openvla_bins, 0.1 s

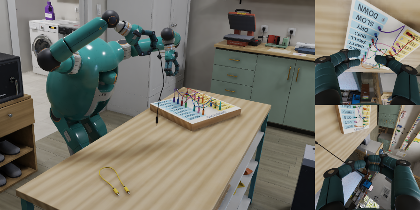R -17 -252 1415, 74 41 53, 40 -90 14, 5, tips 0 -13 130, 12 10 131, -12 10 131. L 93 -168 1816, 17 96 24, 50 -29 82, 29, tips 0 24 130, 12 -23 130, -12 -23 130. Base. Camera 705, 6 -93 -35

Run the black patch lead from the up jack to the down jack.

128 128 128 128 128 128 0 128 128 128 128 128 128 128 128 128 128 128 128 128 128 128 59 128 128 128 128 128 128 128 128 128 127 140 128
